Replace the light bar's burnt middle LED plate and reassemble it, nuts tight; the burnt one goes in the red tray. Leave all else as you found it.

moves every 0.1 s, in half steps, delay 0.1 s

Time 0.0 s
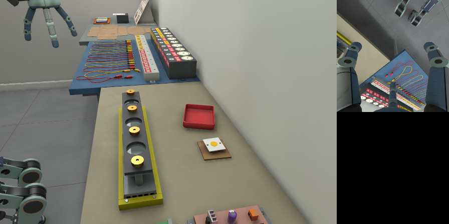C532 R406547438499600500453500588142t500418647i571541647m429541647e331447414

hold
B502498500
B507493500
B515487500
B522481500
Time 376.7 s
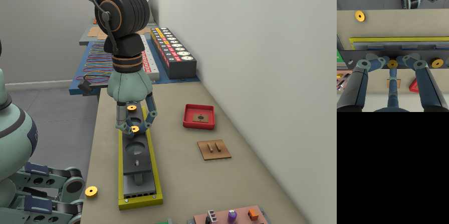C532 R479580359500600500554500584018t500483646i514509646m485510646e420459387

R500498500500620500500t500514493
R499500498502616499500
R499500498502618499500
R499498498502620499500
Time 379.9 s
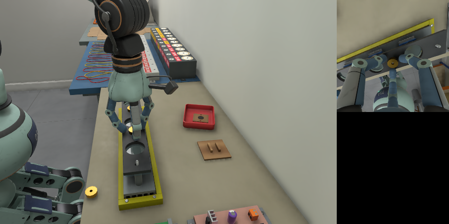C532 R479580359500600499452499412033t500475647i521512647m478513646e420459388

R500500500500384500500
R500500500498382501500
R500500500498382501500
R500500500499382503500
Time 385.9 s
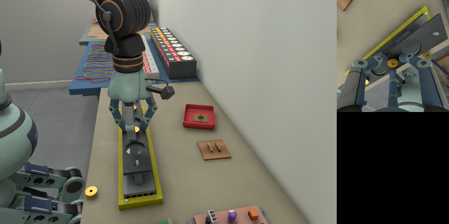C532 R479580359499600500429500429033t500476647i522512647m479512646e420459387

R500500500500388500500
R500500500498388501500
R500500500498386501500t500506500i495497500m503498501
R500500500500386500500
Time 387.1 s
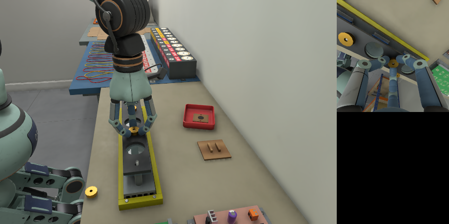C532 R479580359500600499502499400018t500484646i516506646m486510646e420459387

R499498498500602500500t500522488i470491481m523481482
R499498498500562500500t500523486i467492478m523478480
R499498498500524500500i466494478m522477480
Rm522476480
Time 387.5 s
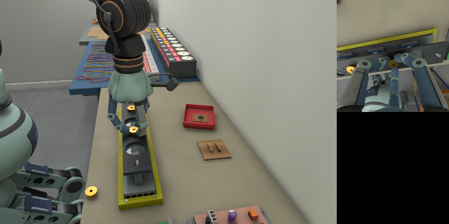C532 R479580359499600500446500416017t500485646i517502645m489513645e421460387

Ri466495478m521475480
R499498498500504500500
R499498498500524500500i465496478m521474480
R499496498500544500500
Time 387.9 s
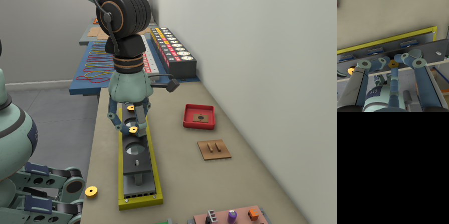C532 R479580359499600500443500418017t500485645i517502645m488512645e421460387

R499498498500552500500t501523486i464497478m521473479
R499498498500552500500
R497496499500532500500t501523486i464498478m520472479
R497498499500514500500
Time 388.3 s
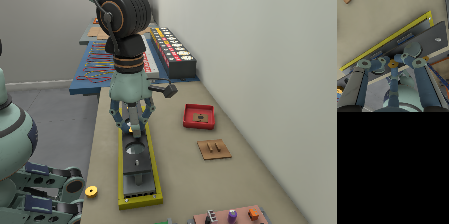C532 R479580359499600500420500440017t500485645i517502645m488512645e421460387

Rt501523486i463500478m520471479
hold
Rt501518491i470498484m518477484
Rt500506497i490498496m506492496
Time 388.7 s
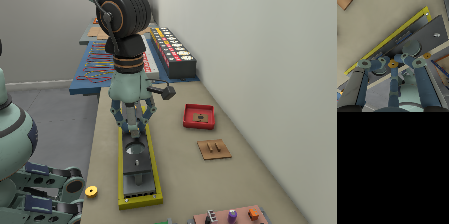C532 R479580359499600501416500445017t500484645i516503645m488512645e421460387

Rt500499500i501500500m499500500
Rt500497500i503502500m497501500
Rt500496500i503504500m495502500
Rt500494500i504507500m493501500
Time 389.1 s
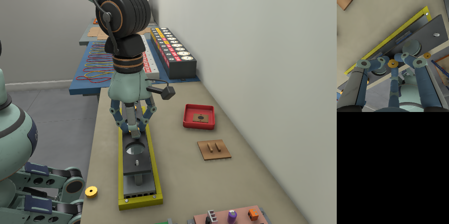C532 R479580359499600501416500445022t500482646i519502646m487513646e421460387

Rt500494500i504508501m494500501
Rt500497500i501507501m496499501
Rm498499501
hold
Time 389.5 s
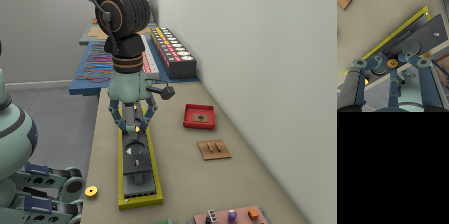C532 R479580359499600500416500445033t500475646i522511646m480513646e421459387

Rm499499500
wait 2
R500490500499482498500
R500480500499460498500
R499468498497432499500
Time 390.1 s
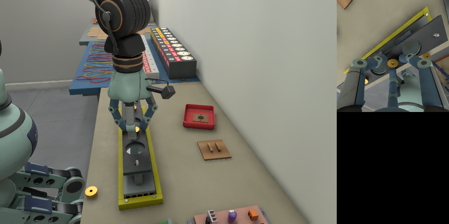C532 R479578359500600500422500437033t500476646i522512647m479512647e419458388

R494464492498410501500
R484474477500398500500
R469490462500396500500
R456498444498394501500
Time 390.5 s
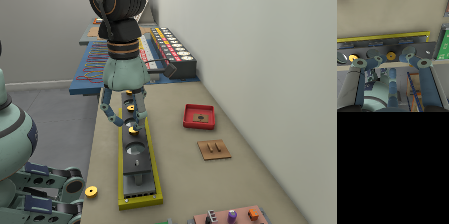C532 R476573355501600500479500402033t500476646i522512647m479512647e415456388

R447500431498396501500
R441500425499394503500
R443502428499394503500
R454504441498394501500
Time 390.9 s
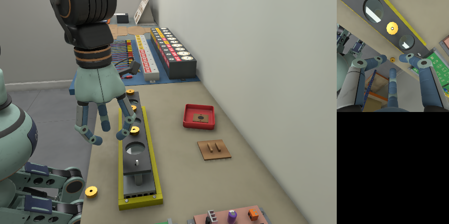C532 R466572342501600500546500411033t500476646i522512647m479512647e412455384

R466510455498394501500
R477530473498394501500
R491550487498394501500
R497560495498394501500
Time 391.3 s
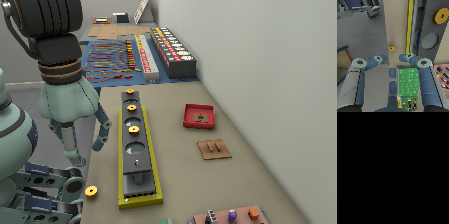C532 R458577332501600501598499480033t500476646i522512647m479512647e414457378

R500560500498394501500
R501554502498394501500
R500546500498396501500
R500540500498394501500
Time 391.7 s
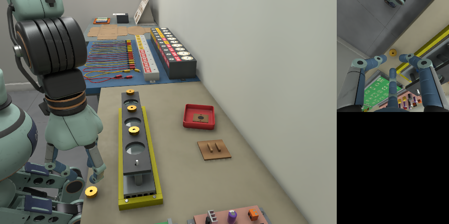C532 R458589332500600501583500556033t500476646i522512647m479512647e420461373

R500530500500400500500
R500518500500422500500
R500510500499448498500
R501504502499474498500
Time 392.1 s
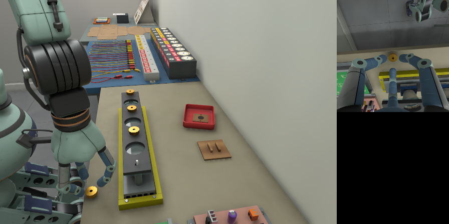C532 R458595332500600501531500595033t500476646i522512647m479512647e423464371

R500502500
hold
hold
hold
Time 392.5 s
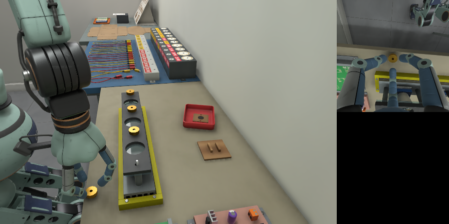C532 R458596332500600500525500597033t500476646i522512647m479512647e423464371

R500508500
R503520501499500503500
R503524501
R500522500500500500500
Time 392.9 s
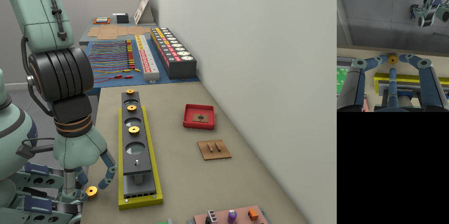C532 R458599332499600500525500597033t500476646i522512647m479512647e425466370

R500516500
R500510500
hold
R500502500
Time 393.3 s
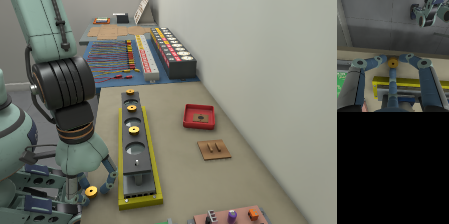C532 R458601332499600500525500597033t500476646i522512646m479512646e426467369

Rt500504500i496498500m504498500
hold
Rt500504500i496498500m504498500
Rt500504500i496498500m504498500
Rt500504500i496498500m504498500
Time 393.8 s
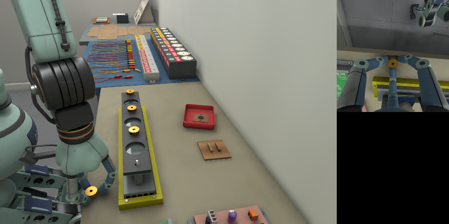C532 R458601332499600500525500597025t500480646i518510646m482510646e426467369

Rt500504500i496498500m504498500
Rt500501500i497499499m503498499
Rt500506497i491495495m509495495
Rt500511494i485492491m514491491
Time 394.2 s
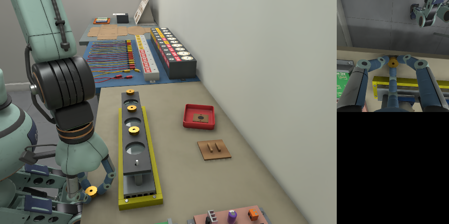C532 R458601332500600500525500597021t500482647i517509647m484509647e426467369

Rt500512494i484491491m516491491
Rm515492492
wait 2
Ri485491492m515493492
hold
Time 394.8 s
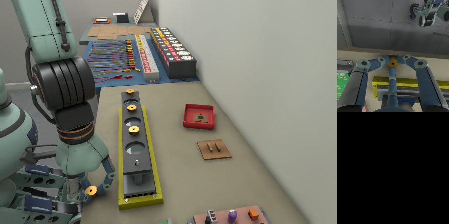C532 R458602332499600500525500597019t500483646i516509646m485508646e426467369

hold
R500486500
R500468500
R500444500
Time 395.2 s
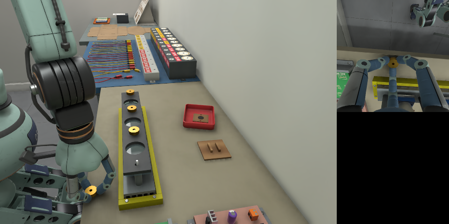C532 R458600332499600500525500597019t500483646i516509646m485508646e424465370

R502422499500498500500
R512412501500488500500
R529410503500474500500
R555424503500468500500
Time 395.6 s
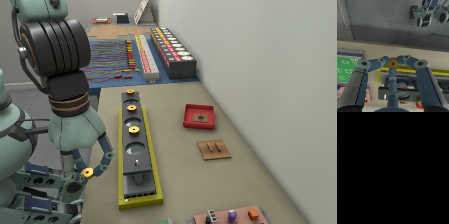C532 R460583332500600500518500598019t500483646i516509646m485508646e416458377

R580442502501466502500
R587468503501464502500
R581490504500464500500
R560500503499462498500
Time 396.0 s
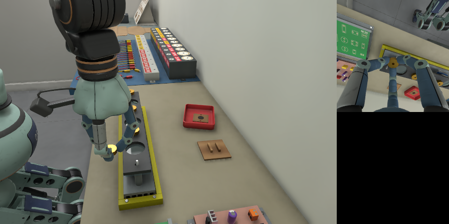C532 R476572333499600500492500600019t500483646i516509646m485508646e421461377

R538502503499464498500
R519500502500464500500
R506498499500462500500
R500500500500452500500
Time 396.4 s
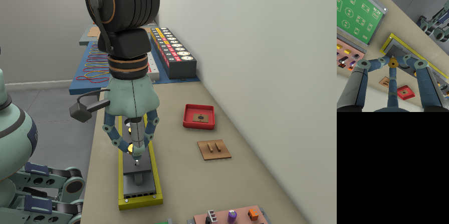C532 R484572333499600500464500593019t500483646i516509646m485508646e424463376

R497500499500446500500
R498500501500464500500
R500500500
hold
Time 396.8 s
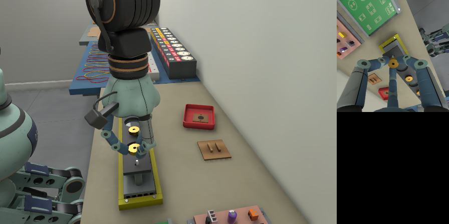C532 R484572333499600499438500579019t500483646i516509646m485508646e424463376

Rm514494493
hold
hold
R501512502502500499500
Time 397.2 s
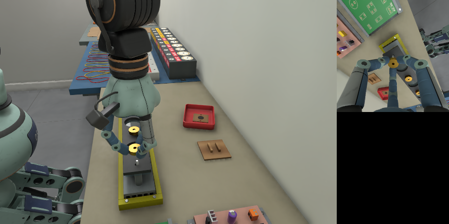C532 R484572333499600499438500579019t500483646i516509646m486509646e424463376

R502524504
R504530503
R501528502
R500520500
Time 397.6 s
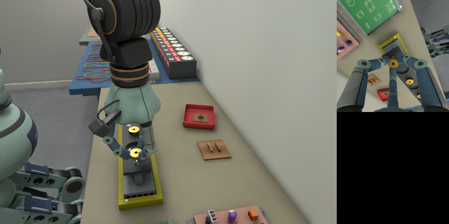C532 R484577333500600500438500579019t500483646i516509646m486509646e426465375

R500512500
hold
hold
hold
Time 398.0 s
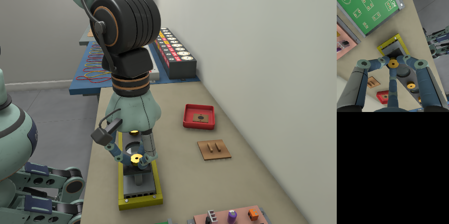C532 R484579333500600500438500579019t500483646i516509646m486509646e427466375

R500500500499546498500
R499500498501592497500
R499500498502608499500
R499502498502610499500
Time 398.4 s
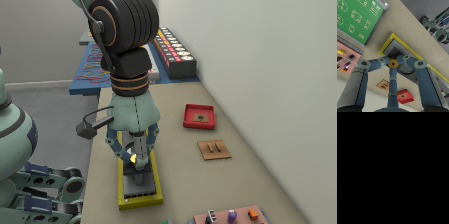C532 R484579333501600500487500599019t500483646i516509646m486509646e427465375

R500502500500612500500
R500500500500612500500
R500500500502612499500
R498500501502610499500
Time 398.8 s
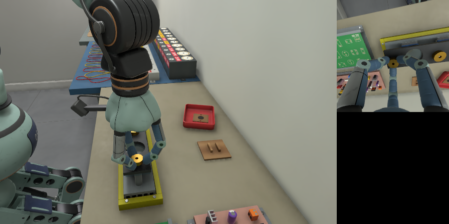C532 R484579333500600500565500576019t500483646i516508646m486509646e427465375

R498500501502612499500
R500500500500612500500
R500500500500610500500
R500502500502608499500
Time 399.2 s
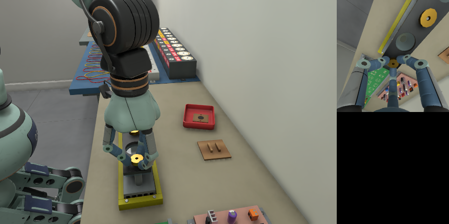C532 R484579333500600500600500502019t500483646i516508646m486509646e427466375

R501500502502610499500
R501500502500610500500
R501500502500612500500
R501500502502610499500
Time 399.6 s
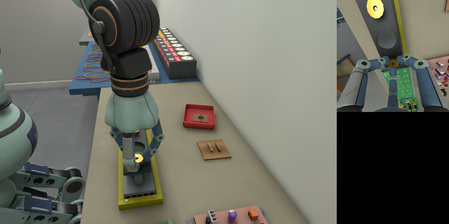C532 R483579333499600500569500428019t500483646i516509646m486509646e427466375

R501502502501610497500
R501500502500610500500
R501500502500612500500
R502502499500610500500i484491491m513492493
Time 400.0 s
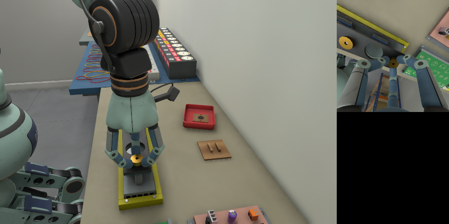C532 R484580334500600500493500400019t500483646i516509646m486509646e427466375

R500500500502610499500
R502500499502612499500
R502502499500610500500
R501500502500610500500
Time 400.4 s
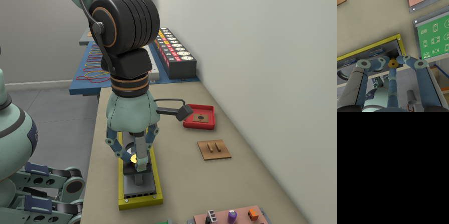C532 R484580334500600501422500438019t500483646i516509646m485508646e427466375

R502500499500612500500
R502502499500612500500t500508496i488493494m511495495
R500500500500612500500t500503499i496498499m504498499
R500500500500604500500t500499500i501500500m499500500
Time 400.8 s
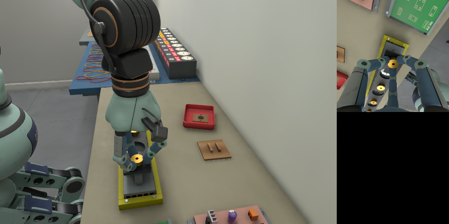C532 R484579334500600500401500516019t500483646i516509646m485509646e427466375

R500502500500564500500t500497500i502502500m497501500
R500502500500522500500t500496500i504502500m496502500
R500502500500504500500
Ri502501500m497502500
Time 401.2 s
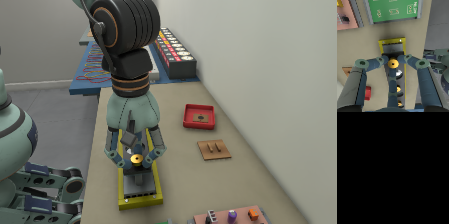C532 R484580334500600500410500544027t500479646i520511646m482510646e427466375

Rt500498500i501501500
Rt500498500i501501500m498501500
R500498500500492500500t500498500
R500498500500450500500
R500500500498406501500
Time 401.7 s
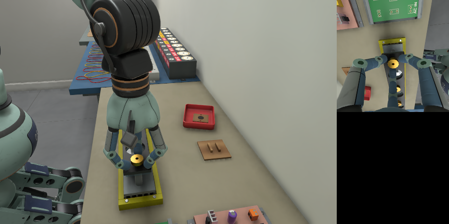C532 R484580334500600500407500537032t500476646i521512646m479512646e427466375

R500500500498386501500
R500500500500382500500
R499500498500380500500
R499500498500380500500
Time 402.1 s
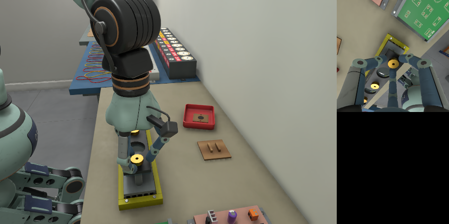C532 R484580334500600500411500455032t500476646i521512646m479512646e427466375

R500500500500382500500
R500500500500384500500
R500500500498380501500
R500500500498382501500
